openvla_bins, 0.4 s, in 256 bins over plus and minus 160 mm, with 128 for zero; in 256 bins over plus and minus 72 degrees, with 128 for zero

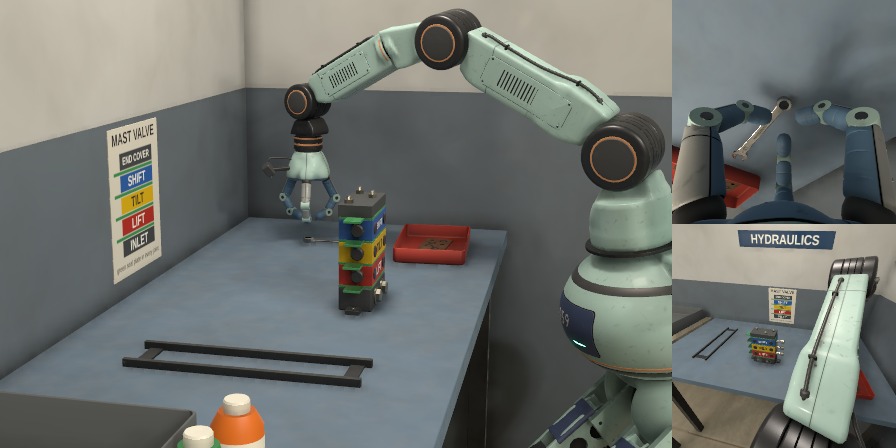R -58 -7 2137, 0 97 22, 8 -22 97, 30, tips 0 -23 132, 20 11 133, -20 11 133. Base. Camera 505, 0 -98 -22

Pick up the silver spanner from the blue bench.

128 157 135 128 126 128 54 128 128 128 128 128 128 128 128 128 128 128 128
